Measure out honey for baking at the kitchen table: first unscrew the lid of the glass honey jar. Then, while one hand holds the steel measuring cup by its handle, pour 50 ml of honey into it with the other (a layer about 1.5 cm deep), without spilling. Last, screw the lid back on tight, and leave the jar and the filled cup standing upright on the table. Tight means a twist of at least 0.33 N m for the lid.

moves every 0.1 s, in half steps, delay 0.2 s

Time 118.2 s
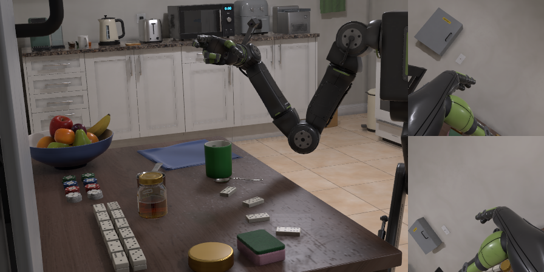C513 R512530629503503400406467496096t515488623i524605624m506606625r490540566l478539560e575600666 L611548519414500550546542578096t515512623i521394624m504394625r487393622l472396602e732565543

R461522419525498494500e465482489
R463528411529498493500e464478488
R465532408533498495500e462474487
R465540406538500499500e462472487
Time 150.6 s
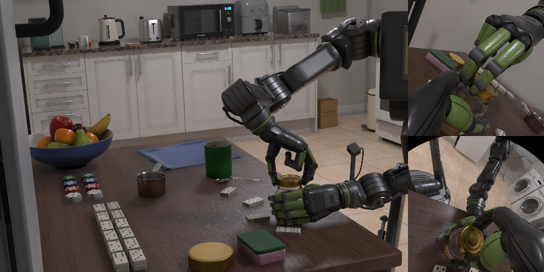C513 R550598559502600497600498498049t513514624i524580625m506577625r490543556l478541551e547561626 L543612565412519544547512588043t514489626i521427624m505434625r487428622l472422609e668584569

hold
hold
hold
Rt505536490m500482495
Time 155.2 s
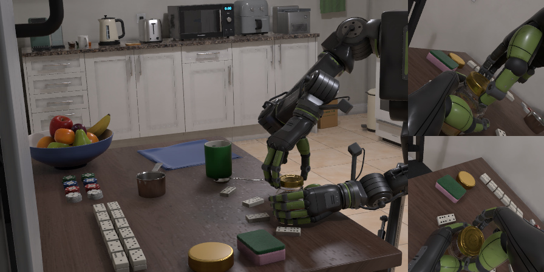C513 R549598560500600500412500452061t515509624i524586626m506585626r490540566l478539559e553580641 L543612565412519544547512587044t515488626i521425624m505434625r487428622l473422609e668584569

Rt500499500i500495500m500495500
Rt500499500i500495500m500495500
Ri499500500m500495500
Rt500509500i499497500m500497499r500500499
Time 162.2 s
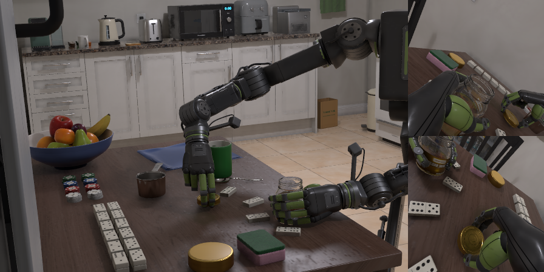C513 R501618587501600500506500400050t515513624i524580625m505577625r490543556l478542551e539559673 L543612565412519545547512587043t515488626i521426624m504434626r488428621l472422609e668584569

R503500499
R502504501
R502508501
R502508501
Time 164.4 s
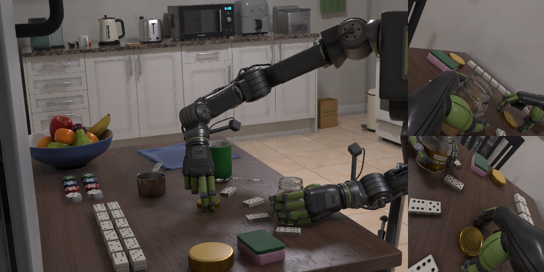C513 R501619587500600500506500400076t515501624i524592626m506591625r490541559l478541554e539560672 L543612565412519544547512588043t515488626i521426624m504434626r488428622l473421609e668584569

Rm500495500r500500502l500500503 Li499516498r501507498l502505500
Rm500494501r500500502
Rm500494501
Rl501500501
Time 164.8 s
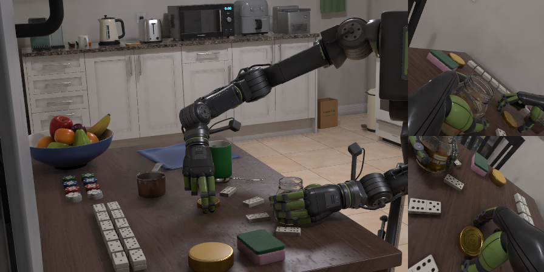C513 R501620587500600500506500400076t515503624i523590626m507596624r490541565l478540558e539560672 L543612565412519544547512588043t515488626i521426624m504434626r488428622l473421609e668584569

Rm500498500
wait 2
R502476501500510500500t500491500i500510500m499510500
R501456503500520500500t500485499i500515499m499519500
R495450506502528501500m500515500
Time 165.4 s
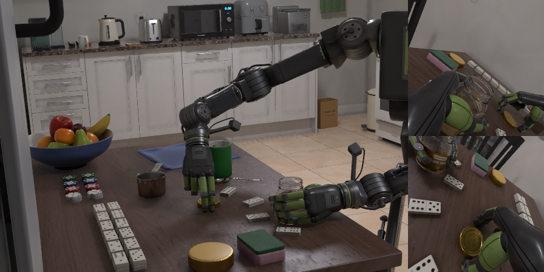C513 R501619587500600500506500400073t515503624i523590626m507590625r490541566l479539560e539560672 L543612565412519544547512588043t515488626i521425624m504434626r488428622l473421609e668584569

R491456509502534501500
R485460513500538500500
R481462518500540500500i500501500m500499500
R478464519500540500500
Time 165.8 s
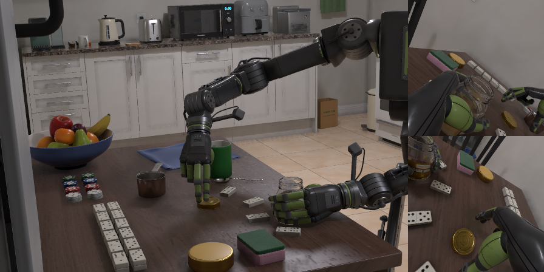C513 R500611588500600500487500401096t515488623i523605624m506607625r490541566l479539560e538554678 L543612565412519544547512588043t515488626i521425624m504434626r488428622l473421609e668584569

R479466517500538500500
R477468518500538500500
R476470520499538502500
R472478523499540502500 Lt499467496i499517497r501506499l501505501
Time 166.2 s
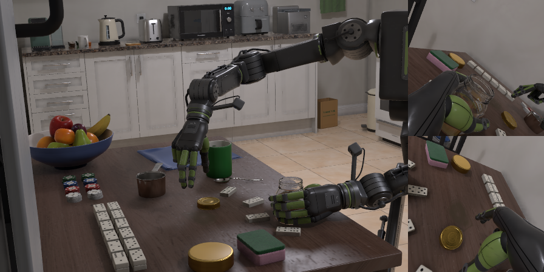C513 R495603592501600500459500409096t515488623i523605625m506606625r490541566l479539560e537548682 L543612565412519544547512588043t515488626i521425624m504434626r488428622l473421609e668584569

R472488525500540500500
R469496526500538500500
R468498527502538501500
R466498527502538501500 Lt500467496r500507498l502504500
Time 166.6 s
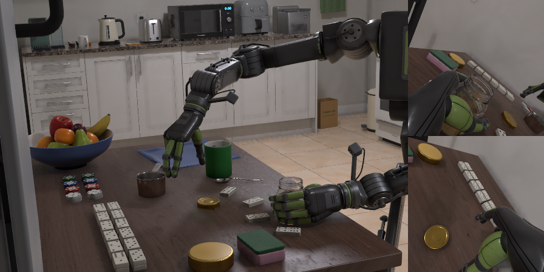C513 R489599597500600500434500425096t515488623i523605625m506606625r490541566l479539560e537545685 L543612565412519544547512588043t515488626i521426624m504434626r488427622l472421609e668584569

R466498527500538500500
R468498527500538500500
R469496526500538500500
R466496527501538503500
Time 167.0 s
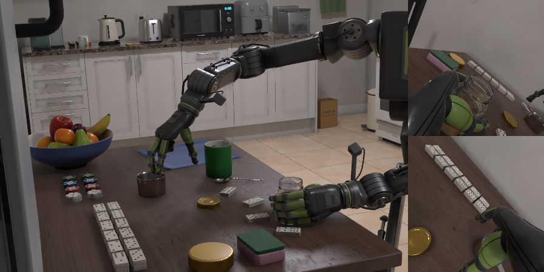C513 R480599604501600500414501450096t515488623i523605625m506606625r490541566l479539560e537545684 L543612565412519544547512588043t515488626i521426624m504434626r488428622l473421609e668584569

R466498527501538503500
R468498527500540500500
R469498526500538500500
R469498526502536501500
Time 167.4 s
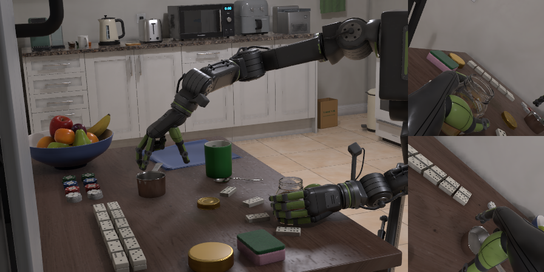C513 R474599609500600500404500473096t515488623i523605625m506606625r490541566l479539560e537547682 L543612565412519544547512588043t515488626i521426624m504434626r488428622l473421609e668584569

R472498523502532501500
R478500519502528501500
R485502515499522502500
R492502508499512502500
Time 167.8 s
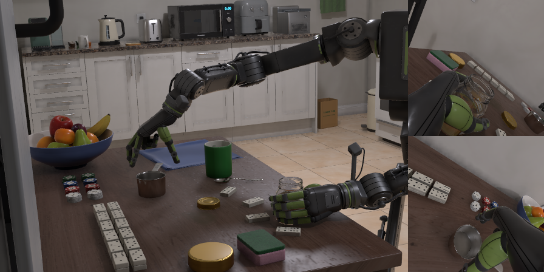C513 R467600614501600500400501500096t515488623i523605625m506606625r490541566l479539560e536551677 L543612565412519544547512588043t515488626i521426624m504434626r488428622l473421609e668584569

hold
hold
hold
R502520501
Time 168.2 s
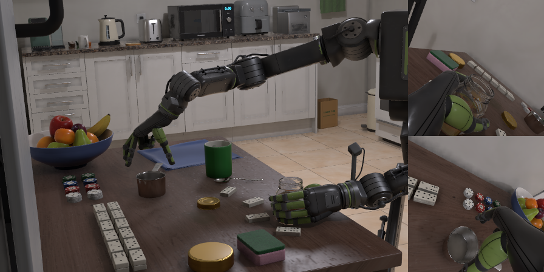C513 R464601616500600500401500510096t515488623i523605625m506606625r490541566l479539560e536552675 L543612565412519544547512588043t515488626i521426624m504434626r488428622l473421609e668584569

R502542501
R503548499
R503538499
R502520501
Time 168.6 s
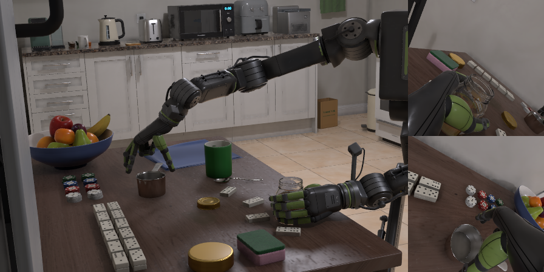C513 R464607616500600500401500510096t515488623i523605625m506606625r490541566l479539560e537554674 L543612565412519544547512588043t515488626i521426624m504434626r488428622l473421609e668584569

hold
hold
hold
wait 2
R503496499
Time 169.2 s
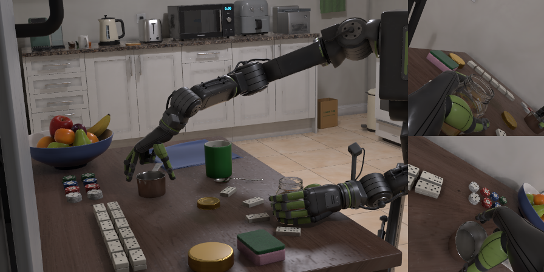C513 R464611616500600500401500510096t515488623i523605625m506606625r490541566l479539560e537556674 L543612565412519544547512588043t515488626i521426624m504434626r488428622l473421609e668584569

hold
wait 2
Rt500509502i500495501m500495500
R502496501i500495501
Rt500508501i500496500m500495500
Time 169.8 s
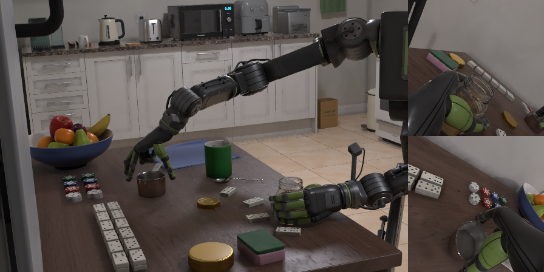C513 R464611616500600500401500510096t515488623i523605625m506606625r490541566l479539560e537556673 L543612565412519544547512588043t515488626i521426624m504434626r488428622l473421609e668584569

Rt500504500i501501499m500495500
Rt500503499i501503498m500495500
Rt500503500i501507498m500495500
Rt500504500i500509498m500495500
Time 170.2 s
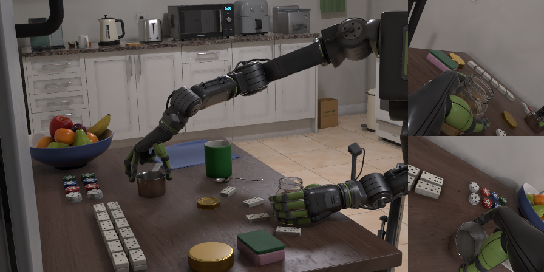C513 R464611616500600500401500510085t515497625i523595627m506600625r490541566l479539560e537556673 L543612565412519544547512588043t515488626i521426624m504434626r488428622l473421609e668584569

Rt500506500m500495500
Rt500505500m500495500
Rt500505500m500495500
Rt500503500i500498501m500498500
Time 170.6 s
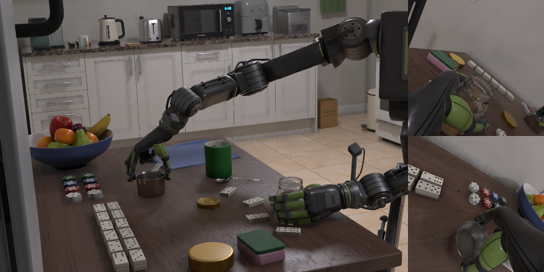C513 R464611616500600500401500510081t515502624i524602625m506594625r490541566l479539560e537556673 L543612565412519544547512588043t515488626i521426624m504434626r488428622l473421609e668584569

Rt500511500i500493502m500495500r500500498l500500498
Rt501519500i500489503m500491500r500500497
Rt501521499i500490502m500489499l501500497
Rt500520499m500488499r500500497l501500497
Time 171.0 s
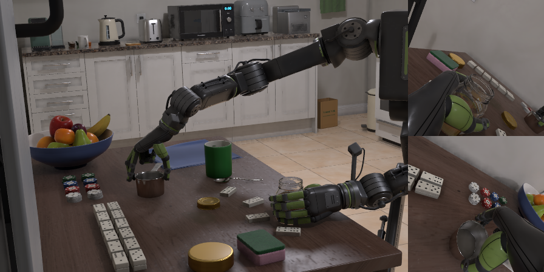C513 R464611616500600500401500510078t515504624i523601626m506592625r490541566l479539559e537556673 L543612565412519544547512588043t515488626i521426624m504434626r488428622l473421609e668584569

Rt500520499r500500497
Rl500500498
Rr500500497l500500498
hold
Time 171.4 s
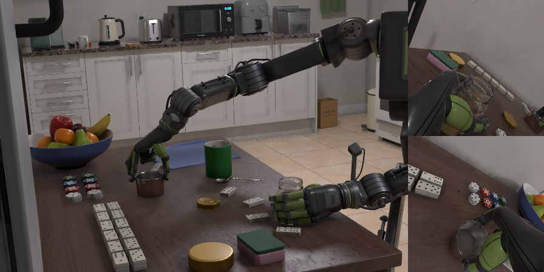C513 R464611616500600500401500510074t515505625i524596627m506592625r490541562l479539556e537556673 L543612565412519544547512588043t515488626i521426624m504434626r488428622l473421609e668584569

R504482500500498500500r500500497l500501498
R506454501500492500500
R521430496500484500500e492460527
R550424492500478500500t501521499r500501498l500501498
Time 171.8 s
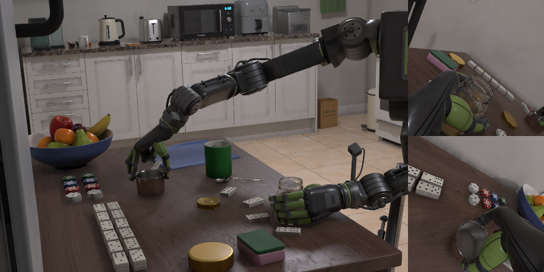C513 R464609615500600500400500509074t515505625i524596627m506591625r490540559l479540553e537555674 L543612565412519544547512588043t515488626i521426624m504434626r488428622l473421609e668584569

R579436485500472500500
R597458480501470498500
R604480478501470498500r499501499l500501499
R606492477501470498500
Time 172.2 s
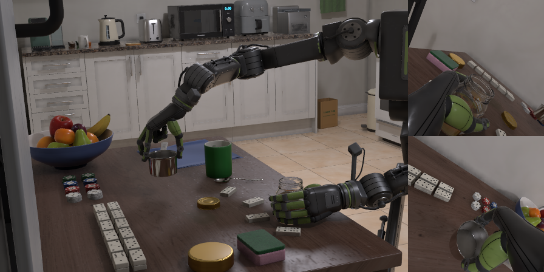C513 R476595613499600500400499491074t515505625i524596627m506591625r491541557l478541551e537545683 L543612565412519544547512588043t515488626i521426624m504434626r488428622l473421609e668584569

R608496478499468497500
R608498478499470497500
R608500478501470498500
R609500476501470498500
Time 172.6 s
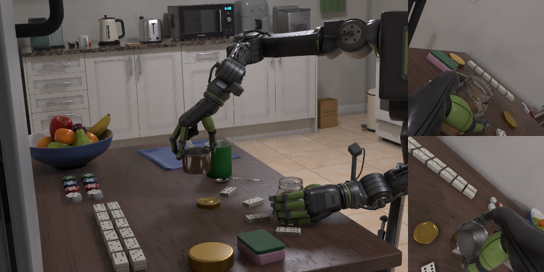C513 R498593608500600500405500469074t515505625i524596627m506591625r490542556l478542551e538535690 L543612565412519544547512587043t515488626i521426624m504434626r488428622l473421609e668584569

R609498476498470499500 Lt501467496i500516498r501506499l500504500
R606496477498470499500
R606498477501470498500
R606498477501470498500 Ll501505500
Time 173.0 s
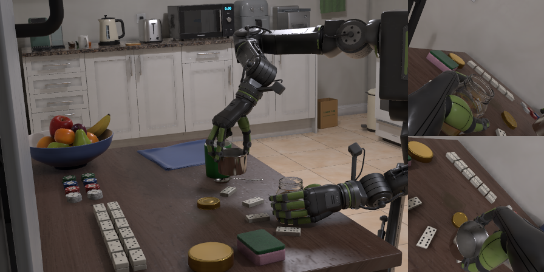C513 R521593603500600500414499448074t515505625i524596627m506591625r490542556l478542551e538531692 L543612565412519544547512587043t515488626i521426624m504434626r488427622l472421609e668584569

R605506477500470500500t502522499i499496501r500501500
R597522480500472500500
R582538482501472498500
R560548487501476498500
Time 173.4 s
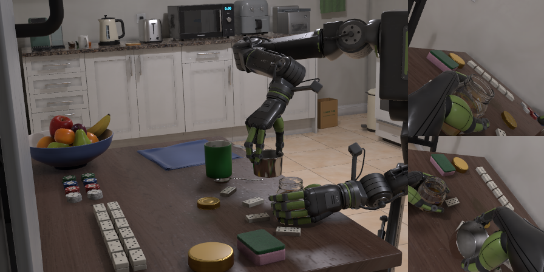C513 R544595598500600500428500431073t515505625i523596627m506591625r490542556l478542551e538539689 L543612565412519544547512588043t515488626i522425624m504434626r488427622l472421609e668584569

R540550494500482500500
R518544499498488499500
R506532501498492499500 Li499517497l501506500
hold
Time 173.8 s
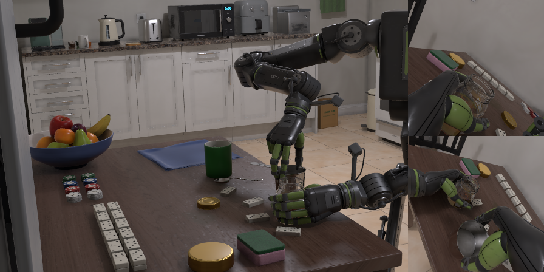C513 R555605595500600500440500420073t516506625i523597627m506592625r490543556l478542551e539551686 L543612565412519544547512588043t515488626i522425624m504434626r488427622l472421609e668584569

R502500501500500500500t500520499
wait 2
R502498501
R503504499
R503508499
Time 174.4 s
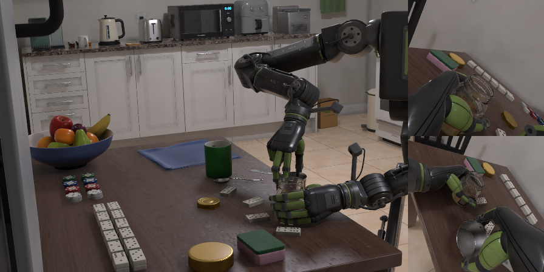C513 R555608595501600500441500419073t516506625i523597627m506592625r490543556l478542551e539551686 L543612565412519544547512587043t515488626i521426624m504434626r488427622l472421609e668584569

R502508501
R502508501t499520498
R502510501
R502496501 L502498501500500500500
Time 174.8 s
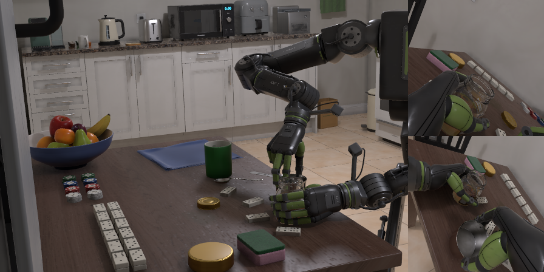C513 R555610595501600500441500419073t516506625i523597627m506592625r490543556l478542551e540552686 L543612565412519544547512587043t515488626i521426624m504434626r488427622l472421609e668584569

Li499516498r500507498l502506500
hold
hold
hold
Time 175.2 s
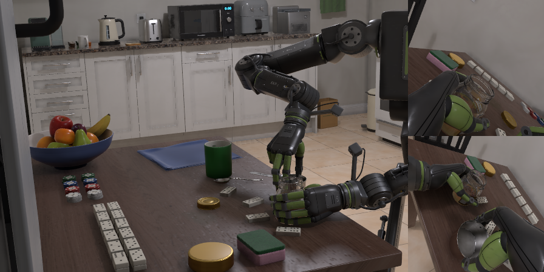C513 R555610595500600500441500419073t515506624i523597627m506592625r490543556l478542551e540553686 L543612565412519544547512587043t515488626i521426624m504434626r488428622l472421609e668584569

hold
Rt500515500i500497501m500491500
Rt500505500i500499500m500497500
Rt500499500i500501500m500501500
Rt500497500i500502500m500503500
Rt500496500m500506500
Rt500487500i500505499m500509500r500500503l500498504
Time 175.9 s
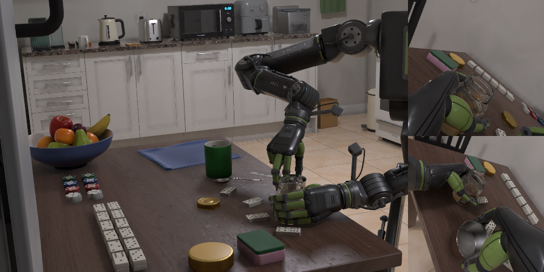C513 R555610595500600500441500419076t515504624i523597627m506592626r490543556l478542551e540553686 L543612565412519544547512588043t515488626i521425624m504434626r488428622l473421609e668584569

Rt500489500i500506499m500506500r500499504l500499503
Rt500493499i500505498r500498507l501498506
Rr500499504
Rt500501500i500499500r500501504l500500503
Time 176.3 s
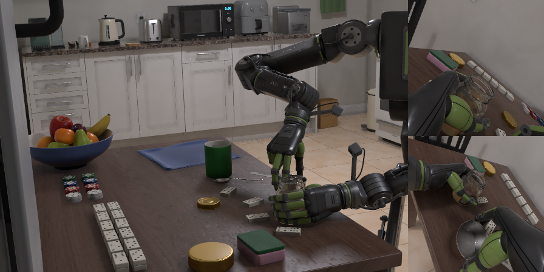C513 R555610595500600500441500419094t515492624i523602626m506601626r490542558l478541553e540553686 L543612565412519544547512588043t515488626i521425624m504434626r488428622l473421609e668584569

Rr500500502l500500502
Rr500500502l500500502
Rl501499502
Rr500499501
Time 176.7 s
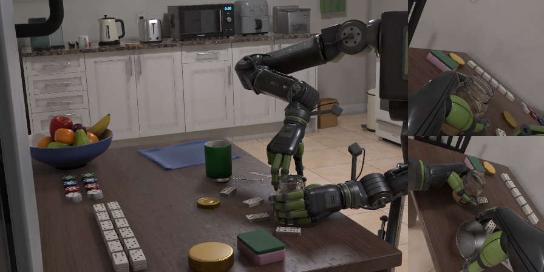C513 R555610595500600500441500419094t515493624i523602625m506601626r490542564l478540557e540553686 L543612565412519544547512588043t515488626i521425624m504434626r488428622l473421609e668584569

Rr500499501
hold
R498498504
R481494518
R459488532
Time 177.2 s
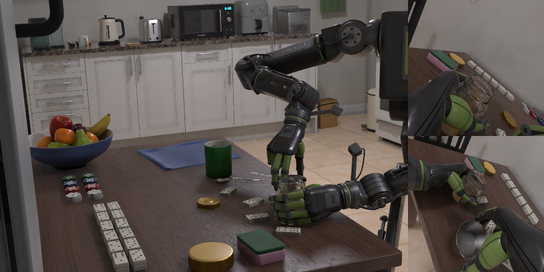C513 R555610595500600500441500419094t515492624i523602625m506601626r490540566l479539559e540553686 L543612565412519544547512588043t515488626i521425624m504434626r488428622l473421609e668584569

R448484538
R447484540
R457486533
R467490525
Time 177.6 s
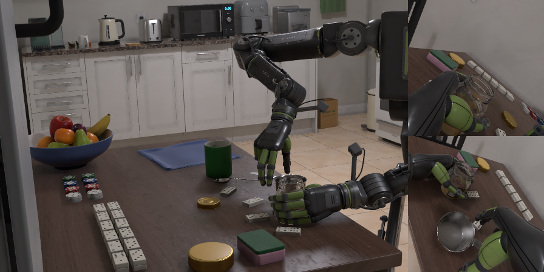C513 R545608602500600500441500419094t515492624i523602625m506601626r490540566l479539559e539538691 L543612565412519544547512588043t515488626i521425624m504434626r488428622l473421609e668584569

R483494514500502500500
R495496506
hold
hold
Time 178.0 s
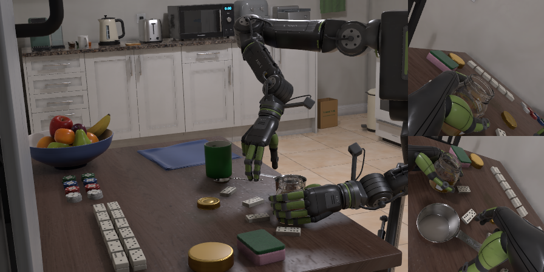C513 R539607607501600500441500419094t515492624i523602625m506601626r490540566l479539559e539523693 L543612565412519544547512587043t515488626i521425624m504434626r488428622l473421609e668584569

hold
hold
R503498499
R503500499
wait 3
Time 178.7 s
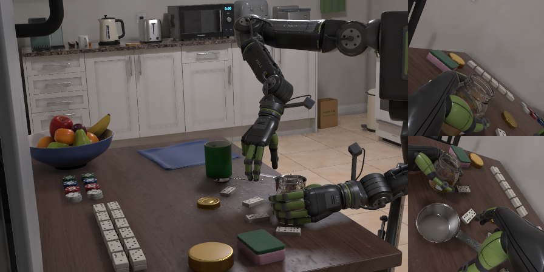C513 R539607606500600500441500419094t515492624i523602625m506601626r490540566l479539559e539524693 L543612565412519544547512588043t515488626i521425624m504434626r488428622l473421609e668584569

R502504501500504500500t500513500i500487500m500489499
R502508501500510500500
Rt500512500i500489500m500488500
R503500499t500512500i500489500m500488501
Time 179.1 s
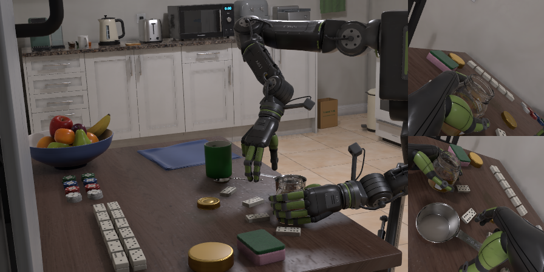C513 R539608607501600500439500421081t515499625i523594626m506596625r490540566l479539559e539524693 L543612565412519544547512588043t515488626i521425624m504434626r488428622l473421609e668584569

Rt500513500i500488500m500488500
Rt500513500i500488500m500488500
Rt500511500i500488500m500488500
Rt500509500i500490500m500489500
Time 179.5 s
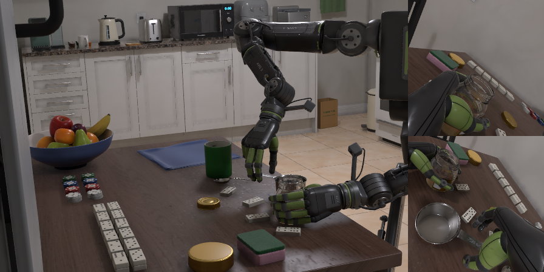C513 R539609606501600500437500422048t515516624i523578625m506579625r490540566l479539559e539526693 L543612565412519544547512587043t515488626i521425624m504434626r488428622l473421609e668584569

Rt500503500i500495500m500495500
Rt500503500i500497500m500496500
Rt500502499i500498499m500498499
Rt501515496i500492498m500492497r500500499l500500499
Rt501505499i500497499m500497499r500500501l501500500
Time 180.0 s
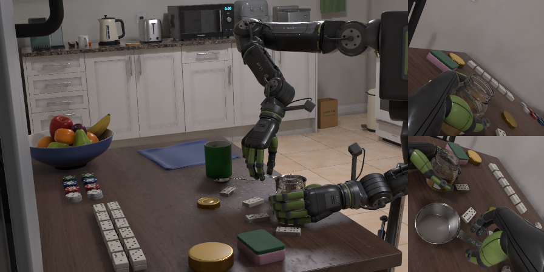C513 R539609606501600500437500422031t515523624i523569625m506569625r490540566l479539559e539526693 L543612565412519544547512587043t515488626i521425624m504434626r488428622l473421609e668584569

Rt501514497i499493499m500494498r500500498l500500498
Rt499493502i500504501m500504502r500500501l500500501
hold
Rt499490502i501505501m500505502
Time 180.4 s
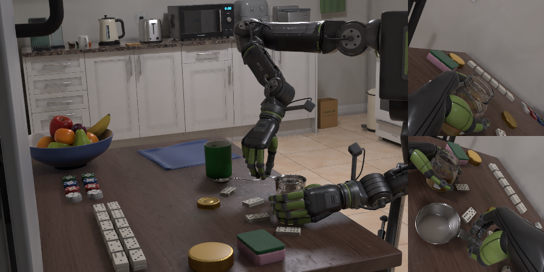C513 R539609606501600500437500422015t515533623i523563624m506564624r490540565l479539558e539526693 L543612565412519544547512587043t515488626i521425624m504434626r488428622l473421609e668584569

Rt500496501m500502501
hold
Rt501501500m500499500
Rt500507500i500496500m500494500
hold
Ri500495500m500494500
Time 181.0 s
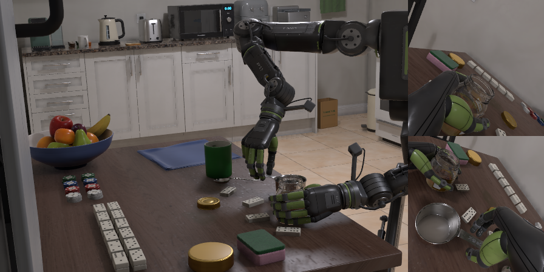C513 R539609606501600500437500422028t515525625i524568625m506568626r490540566l479539560e539526693 L543612565412519544547512587043t515488626i521425624m504434626r488428622l473421609e668584569

Rt500505500i500495500m500494499
Rt501500500i500495500m500499499
Ri500495500
Rt500503499i500499500m500498499
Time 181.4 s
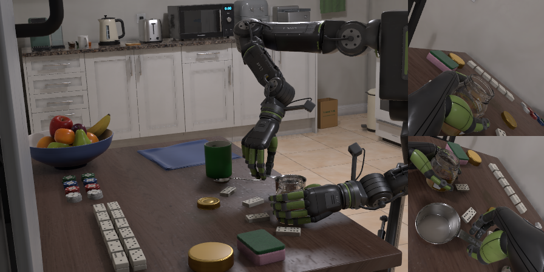C513 R539609606501600500437500422017t515531625i524563625m506562626r490540566l479539560e539526693 L543612565412519544547512587043t515488626i521425624m504434626r488428622l473421609e668584569

Rt500505499r500500499l500500499
hold
Rr500500498l500500498
hold
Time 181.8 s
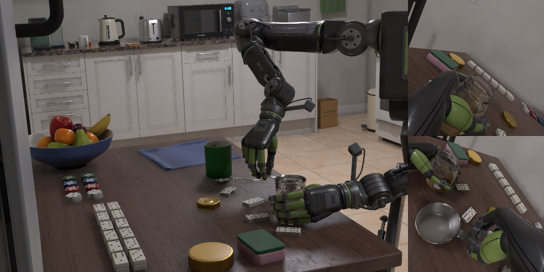C513 R539609606501600500437500422016t515531625i524561626m506561625r490540566l478539559e539526693 L543612565412519544547512587043t515488626i521425624m504434626r488428622l473421609e668584569

hold
Rt500507498i499497499m500496499r500500499
Rt501511497i499496498m500494498r500500497l501501498
hold
Ri499496499r500500497l501501498
Rr500500497l501501498
Rl500500498
